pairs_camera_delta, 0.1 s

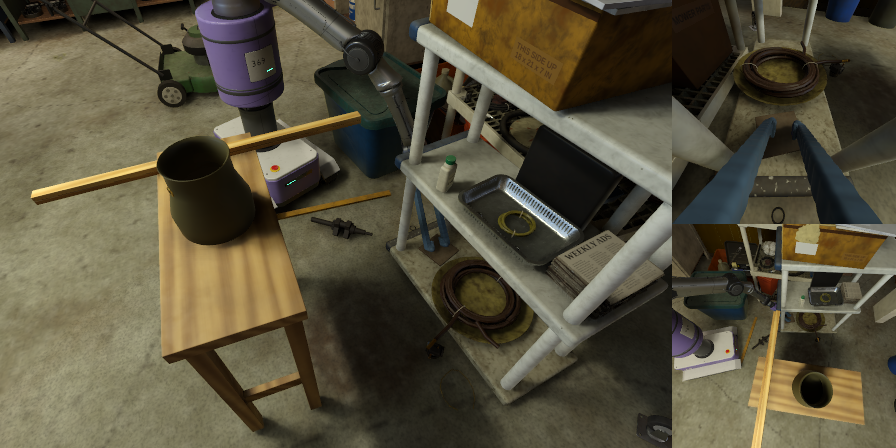R 434 85 1578, 26 95 17, -94 29 -20, 42. Camera 1351, -4 -65 -76

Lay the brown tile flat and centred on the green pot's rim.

position x=+4 y=+2 z=-2 rotation rx=-0.1 ry=-3.3 rz=-3.8
